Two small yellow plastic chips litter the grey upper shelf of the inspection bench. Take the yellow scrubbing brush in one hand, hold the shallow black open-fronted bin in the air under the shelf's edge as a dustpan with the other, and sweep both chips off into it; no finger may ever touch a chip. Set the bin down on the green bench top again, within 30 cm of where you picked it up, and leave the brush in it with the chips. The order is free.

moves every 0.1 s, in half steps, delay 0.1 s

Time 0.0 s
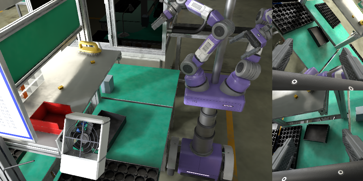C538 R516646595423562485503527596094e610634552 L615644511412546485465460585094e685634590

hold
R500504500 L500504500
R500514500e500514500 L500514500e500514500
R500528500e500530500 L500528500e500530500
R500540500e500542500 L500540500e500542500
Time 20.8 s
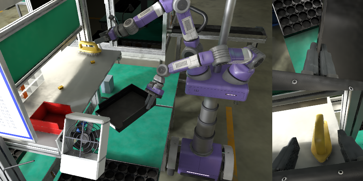C538 R430655583411539523525499597078e553604578 L502725497456579457429498570007e598654515

R491490506498504500500
R500496500
hold
hold
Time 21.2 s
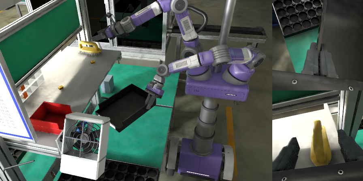C538 R428653584412539526528500596078e550605580 L502725497456579457429498570007e598654515

R496506501
R490512502500502500500
R480522502
R472532504
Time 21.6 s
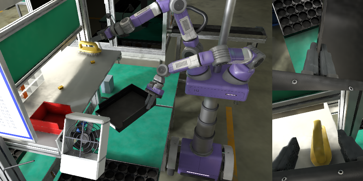C538 R426654584412539527529500596078e548606581 L502725497456579457429498570007e598654515

R469536507500502500500
R469534509
R469530507500502502500
R471524508
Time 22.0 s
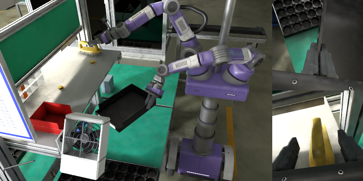C538 R420662586412539528530500595078e540610585 L502725497456579457429498570007e598654515

R475516507
R481510506
R491506504
hold
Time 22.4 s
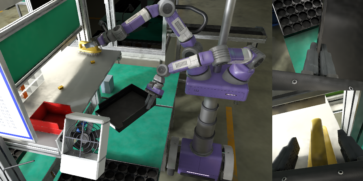C538 R415665587412539528531500595078e534614588 L502725497456579457429498570007e598654515

R500498500
R500498500500500500460
R500500500500500500460
R500500500500500500460
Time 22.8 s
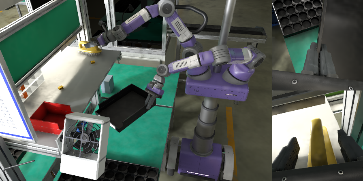C538 R415665587412539528531500595078e534615588 L502725497456579457429498570007e598654515

hold
R500500500500500500460
R500500500500500500460
R500500500500500500460
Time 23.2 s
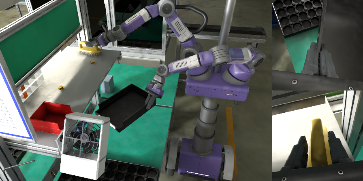C538 R415665587412539528531500595038e534615588 L502725497456579457429498570007e598654515

R500500500500500500462
hold
hold
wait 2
R509498496 L496498501500506500500
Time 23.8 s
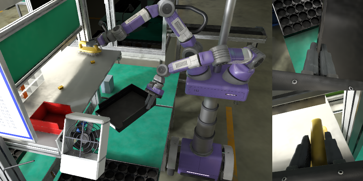C538 R415665587412539528530500595030e534615588 L502725497456579457429498570007e598654515

R518494488 L495498503500510500500
R526480476 L493498504500516502500
R525466462500498500500 L489498504500520502500
R513464444500496500500 L487498505500522502500
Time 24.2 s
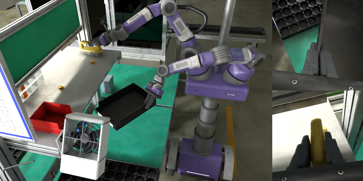C538 R418663584412539528530500595030e536613587 L501725498452579461435498576007e599654514

R497470427500494500500 L487498507500522500500
R487484419500494500500 L487498505498522500500
R484494415500494500500 L485498505500522502500
R484500413502494500500e455530501 L487498507500522502500
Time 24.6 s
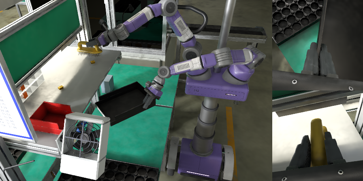C538 R418658568411539525527500596030e536613585 L498725499447579469449499586007e600655511

R485500411500494500500e453534498 L489498506500522502500
R486500413500492500500 L487500507500522500500
R486500411500490502500 L487500507500522500500
R487500411500490502500 L489498504500522502500
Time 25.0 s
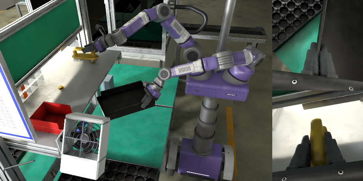C538 R415658550410539520522499598030e526619583 L495725501442579479464499593007e601658508

R487500411500488500500 L489498506500522502500
R487498411500486500500 L489496506500522500500
R488500413500486500500 L489498506500522500500
R488500413500486500500 L487498507500522502500
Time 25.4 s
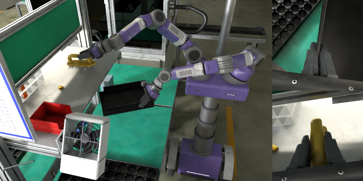C538 R412658530409539512513499599030e519627577 L493724502440579488480499598007e602662506

R487500411498484500500 L487496507500522502500
R487500409498482502500 L489490506500522500500
R487502409498482502500 L491480506500522500500
R487502411500482500500 L493472506500518502500
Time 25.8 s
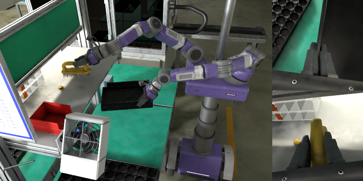C538 R409658511408539501501500600030e513634568 L490723503439579498497499600007e601667505

R487500411500480500500 L495468503500512502500
R489500408498478502500 L495468503500508500500
R490500412498478502500 L495468505500508500500
R491500428498482500500 L496476503500506500500
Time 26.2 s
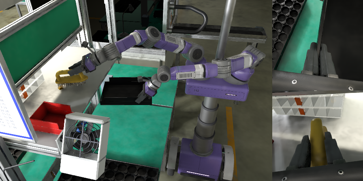C538 R406659492409539488487500599030e510644555 L489716504439579504506500600007e600667506

R493500448498486500500 L498482500500504502500
R498498472
hold
hold
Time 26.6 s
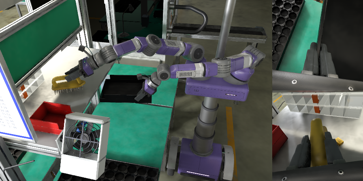C538 R405659482410539480479501598030e511651545 L489713504438578505509500600007e600667507

hold
R498510500
R498520502
R495528515
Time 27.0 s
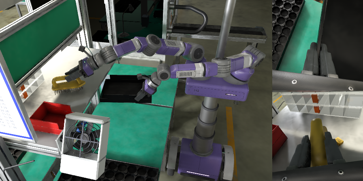C538 R405660482410539480479501598030e511651545 L489714504438578505508500600007e600667507

R490526533502502502500
R487516546502512500500 L500498502
R484504550500524500500
R485500556500528500500
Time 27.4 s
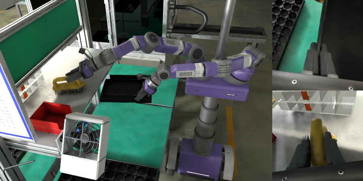C538 R403665490409539486485500599030e509650551 L489713505438578505508500600007e600667507

R487500564500530500500
R489498576500530500500
R493498575500530500500
R498498576500532500500
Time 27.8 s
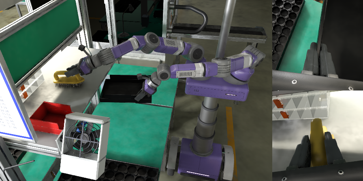C538 R400665504408539506506500600030e509650551 L489713504438578505508500600007e600666507

R501498573500532500500
R505498573500534500500
R509498574500534500500
R515500572500534500500
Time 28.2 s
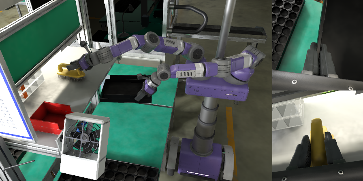C538 R400665520412539528530500595030e509650552 L489713504438578505508500600007e600666507

R519498574502534502500
R523500571502534500500e496502511
R527500570500534500500e494502511
R530500565500532500500
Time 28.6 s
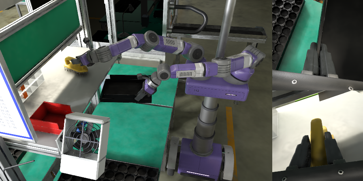C538 R405665535422539549553500585030e508649554 L489713504438578505508500600007e600666507

R533498559500530500500
R533498550500524500500
R534500544500518500500
R527500533500510500500
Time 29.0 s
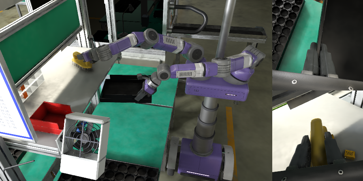C538 R411665547433539563568500573030e508647557 L489713504438578505508500600007e600667507

R521498522
R510498510
R505500503
hold
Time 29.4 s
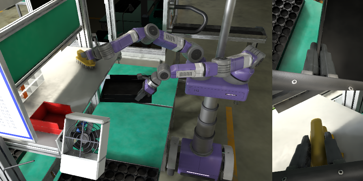C538 R415664551435539565571500571030e509642563 L489713504438578505508500600007e600666507

hold
hold
Re505494493
Re511486485
Re514482481
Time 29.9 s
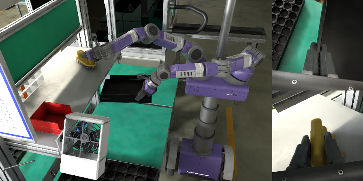C538 R415665551435539565571500571030e510642563 L489713504438578505508500600007e600667507

Re514484481
Re514484481
R500500500e514488481
Re514488479
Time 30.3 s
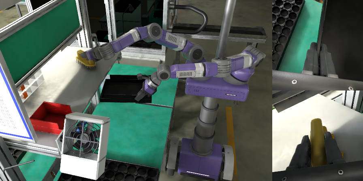C538 R415665551435539565571500571030e513638559 L489713504438578505508500600007e600667507

Re514490479
Re512490479
Re512494479
Re514494479
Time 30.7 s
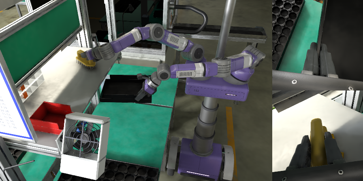C538 R415665551435539565570500571030e516636554 L489713504438578505508500600007e600666507

Re514496477
Re512496477
Re512498477
Re511500475
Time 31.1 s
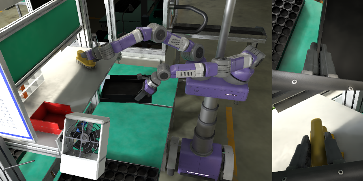C538 R415665551435539565570500571030e518635550 L489713504438578505508500600007e600667507

Re513502475
Re511502475
R500500502e511502475
Re511504473
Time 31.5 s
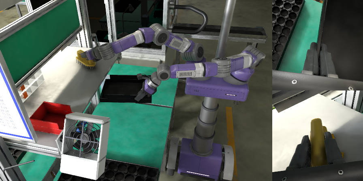C538 R415665551435539565570500571030e521635544 L489713504438578505508500600007e600667507

Re511506473
Re511510473
Re509510476
R502492498
